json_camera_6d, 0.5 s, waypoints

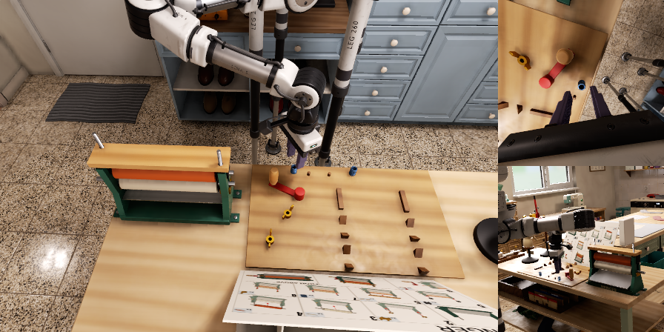R 120 -21 803, 2 60 80, -43 -72 55, 34. Base. Camera 707, -2 -60 -80
{"arm": {"position": [0.120, -0.021, 0.803], "rotation": [-0.902, 0.353, -0.248, -0.431, -0.718, 0.547], "gripper": 0.034}, "base": [0.000, 0.000, 0.000]}

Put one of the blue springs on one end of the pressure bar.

{"arm": {"position": [0.121, 0.005, 0.840], "rotation": [-0.899, 0.359, -0.252, -0.438, -0.714, 0.546], "gripper": 0.034}, "base": [0.000, 0.000, 0.000]}
